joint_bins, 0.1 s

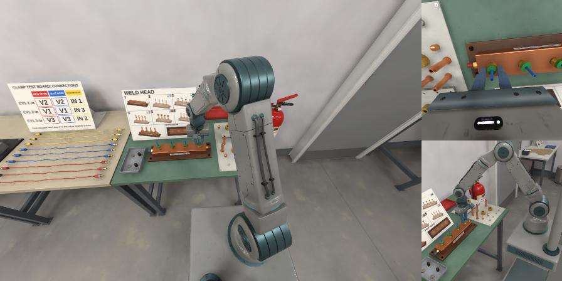R joints -18 30 7 109 -5 42 26, 502 190 75, 0 0 -100, -3 100 0, 25. Torso joints 497. Base. Head -2 50. Camera 1 147 678, 65 -3 -76, -4 -100 0

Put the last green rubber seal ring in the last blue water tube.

128 128 128 128 128 128 128 79 128 128 128 128 128 128
